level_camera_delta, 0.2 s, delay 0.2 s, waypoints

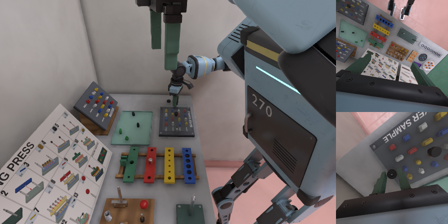R 59 575 902, 0 100 0, -33 0 -94, 31. L -8 109 353, 0 100 0, 25 0 -97, 110. Base. Camera 632, 1 58 81, 100 -2 0

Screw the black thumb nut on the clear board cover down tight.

R499499500500392500500 L500499500500500500500 B500500500
